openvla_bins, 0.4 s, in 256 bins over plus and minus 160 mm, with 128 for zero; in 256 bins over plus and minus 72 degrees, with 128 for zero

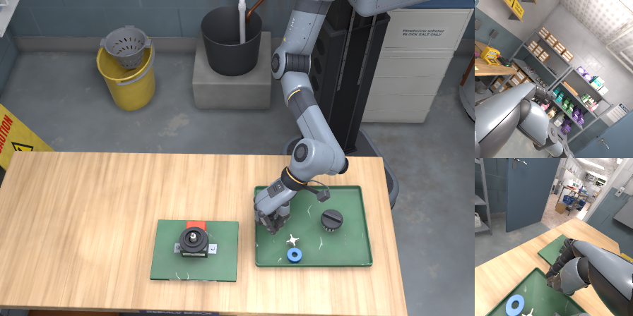R 89 173 1241, 9 74 67, -97 22 -11, 0, tips 16 40 123, 24 49 124, 6 44 74, -13 40 66. L 619 -149 981, -81 54 -21, -57 -65 51, 96, tips 17 13 122, 29 -106 123, 6 -107 125, -18 -107 121. Base. Camera 1222, -2 -58 -81

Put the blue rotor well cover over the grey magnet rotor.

157 133 145 117 138 135 72 126 96 132 131 160 134 128 128 130 128 128 130 128 128 128 128 128 128 255 128 128 128 128 128 128 128 128 128 128 128 128 128 128 128
